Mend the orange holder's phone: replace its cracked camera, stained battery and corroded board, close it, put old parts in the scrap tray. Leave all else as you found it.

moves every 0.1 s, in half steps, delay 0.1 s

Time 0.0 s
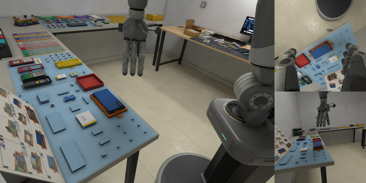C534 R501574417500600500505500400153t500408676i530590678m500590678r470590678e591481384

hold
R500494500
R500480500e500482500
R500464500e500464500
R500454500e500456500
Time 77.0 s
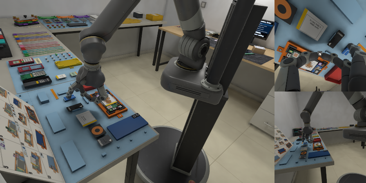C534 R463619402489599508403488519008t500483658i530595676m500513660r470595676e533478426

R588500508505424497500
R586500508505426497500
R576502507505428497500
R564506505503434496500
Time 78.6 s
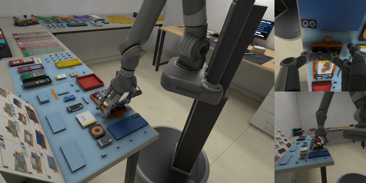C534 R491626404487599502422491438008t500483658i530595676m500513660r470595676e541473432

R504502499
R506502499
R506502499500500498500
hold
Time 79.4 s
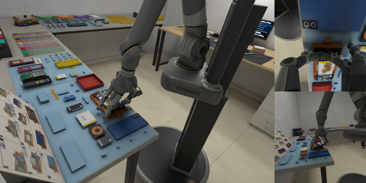C534 R492626404488599502422492438008t500483658i530595676m500514661r470595676e541473432

R502500500t500497500m500502500
R502494500t500496500m500504500
R502488500t500494500m500505500
R500484500t500488500i500514492m500512499r500514492
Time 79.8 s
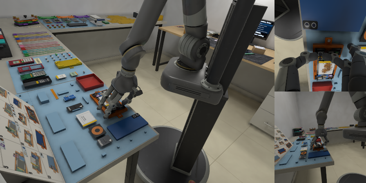C534 R492625404488599502422492438014t500480658i530595676m500517661r470595676e542472433

R498484502t500482502i500517491m500519501r500517491
R480484509499500496500t500483505i500517490m500518504r500517490
R461484521499500492500i500514490r500514490
R439492534498500488500i500513490r500513490
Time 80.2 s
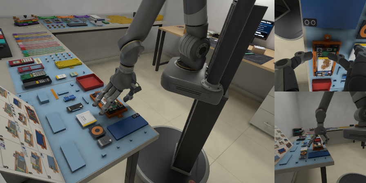C534 R488622406491600502422494438051t500463661i530614665m500536664r470614665e542472437

R428500540498500484500m500501501
R441510534498500486500t500500499r500506495
R461518521t500501499i500503498r500503498
R482520510t500500499
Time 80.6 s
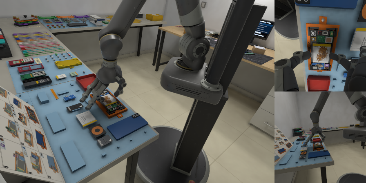C534 R476623413500600500421500438054t500461662i530624658m500537665r470624657e530476441

R495518503500500500500t500500501i500501499
R500512500t500499501
R500508500
Ri500503497
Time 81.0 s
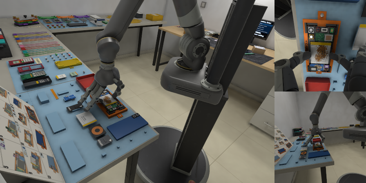C534 R475626414500600500421500438054t500461662i530621660m500537665r470625657e528478440

hold
hold
R502504500t500505496i500503497
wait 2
Rt500500502i500503497m500496500
Rt500501502i500501499m500493499r500497502
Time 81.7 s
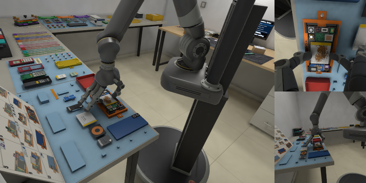C534 R476626414500600500421500438052t500463659i530621661m500538664r470625657e528478441

Ri500499500r500495504
Rt500502500i500499501m500494498r500495504
R502500500r500492506
R502496500t500503499i500501499m500496499
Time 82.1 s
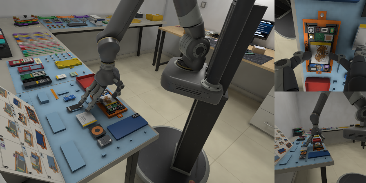C534 R475626414500600500421500438050t500462661i530617664m500536664r470620661e528478441

R502490500m500495498r500494504
R500480500t500504498i500499501r500495503
R500472500t500505498i500496503m500494498r500495504
R500474500i500495504m500493498r500495504
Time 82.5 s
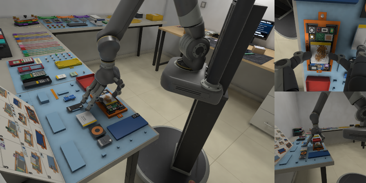C534 R476623414500600500422500438050t500462661i530618663m500536663r470612667e531476441

R500486500t500506498i500496503m500491497r500494504
Ri500497502
Rt500507497m500490496r500496502
Ri500497502m500489496r500495503
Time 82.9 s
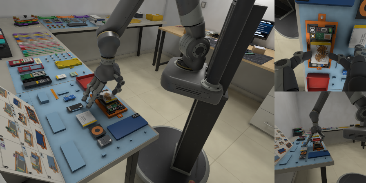C534 R476620414500600500421500438050t500463661i530612667m500536663r470606671e532475442

R495494505500498500500t500508497i500494503m500488496r500494503
R488484516500496500500i500494504r500493503
R471480536500482500500i500493504r500495502
R451486562500456500500i500493504r500496502
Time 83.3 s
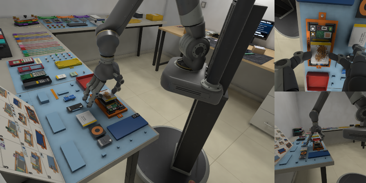C534 R474618416500600500424500435050t500463661i530606671m500536663r470598674e533475444

R436496580500442500500
R431498585500442500500
R434500584500444500500i500497501r500498501
R434500584500444500500
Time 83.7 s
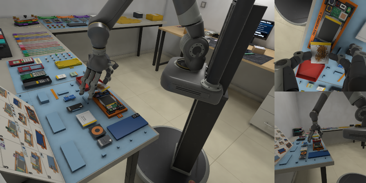C534 R460617434500600500456500410050t500463661i530600674m500536663r470596676e526478454

R434504584500442500500i500497501
R436508580500438502500i500496501
R446520565502450502500
R466536542502476500500
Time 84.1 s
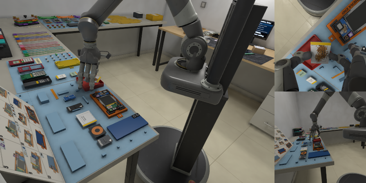C534 R446618452500600499499499400050t500463661i530595676m500536663r470595676e518485466

R485542520
R495534507
R500522500
R500514498500500502500
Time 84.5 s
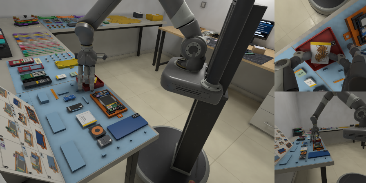C534 R443626456501600500505500400050t500463661i530594676m500536663r470595676e513489467

R500508500
hold
R502500500
hold
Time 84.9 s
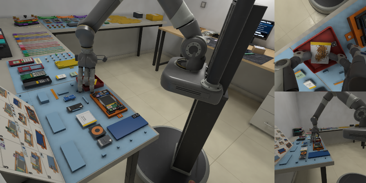C534 R443628456500600500505500400050t500463661i530594676m500536663r470595676e512490468

hold
R500502500t500504498m500494498
Rt500501500m500499500
R500498500t500499502m500501502
R500492500
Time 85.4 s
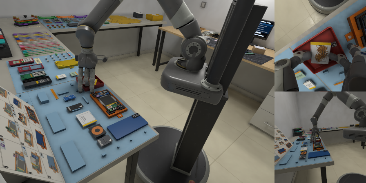C534 R443628456500600500505500400050t500463661i530594676m500536664r470595676e512490468

R500486500i500504498m500501500r500504498
R500482500t500499501i500515493r500516491
R500478500t500499500i500522488r500517491
R501474496i500519488m500501500r500516490
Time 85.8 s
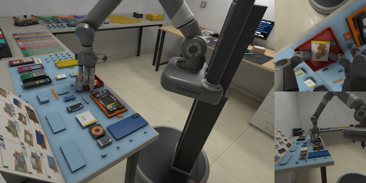C534 R443625456500600500505500400052t500461663i530603672m500537664r470604672e514488467

R505470477500508500500i500515489r500515490
R511472453500516500500i500510492r500512490
R517482426500526500500r500509493
R519494406500536500500i500503497
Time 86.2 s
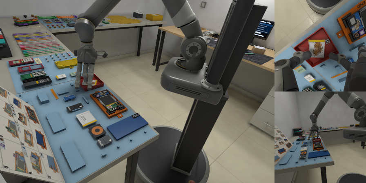C534 R444619449500600500497500400053t500461663i530622659m500537664r470621660e518484462

R520498398500538500500r500502498
R523500396500538498500i500501499
R522500398500538500500i500501499r500501499
R520500398500536500500r500505496
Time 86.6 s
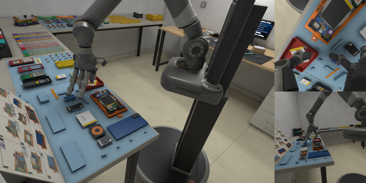C534 R449619426500600500468500405053t500461663i530624657m500537664r470621661e518484449

R523500396500536500500r500505496
R522500398500538500500r500502498
R520500398498538500500
R520500400498536500500r500501499
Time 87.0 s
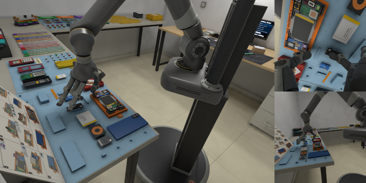C534 R453619403500600500442500418054t500461663i530624657m500537664r470624658e518485437

R519506406500536500500e507510438
R518510414500536502500
R512520441500522502500
R506524473
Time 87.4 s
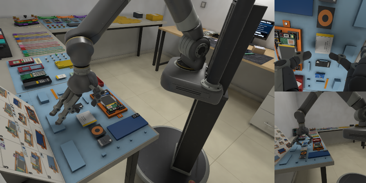C534 R457621383500600501423500437054t500461663i530624657m500537664r470624658e518488425

R501518492498500500500
hold
R500500502
R500500502
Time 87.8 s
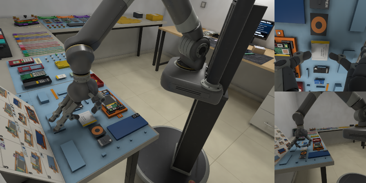C534 R457624381500600500422500437054t500461663i530624657m500537664r470624658e517489424

hold
hold
R502508502
R502516502
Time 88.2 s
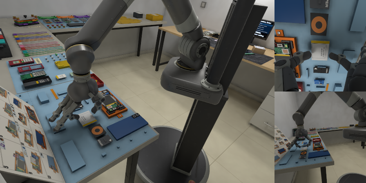C534 R457624382500600500422500437054t500461663i530624657m500537664r470624658e517489424

R500520500
R500518500
R500514500
R500508500
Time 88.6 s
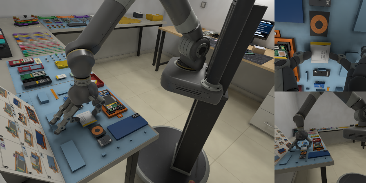C534 R457628382500600500422500437054t500461663i530624657m500537664r470624658e515491423

hold
hold
R500502502t500503499i500499501m500495499r500500499
Rt500504499i500496503m500494499r500498502
R500500500i500495504r500497503
